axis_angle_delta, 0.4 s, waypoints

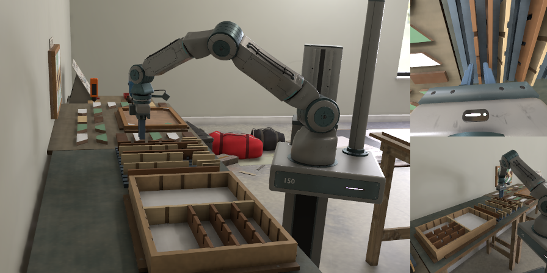R 42 -613 68, -1 0 -100, 89 46 -1, 21. Base. Camera 1538 -55 502, -94 -20 -26, -22 97 5

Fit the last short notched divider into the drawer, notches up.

position: -0.2 -0.1 -3.9; rotation: -0.72 -0.69 -0.03 0.5
base: 0.0 0.0 0.0
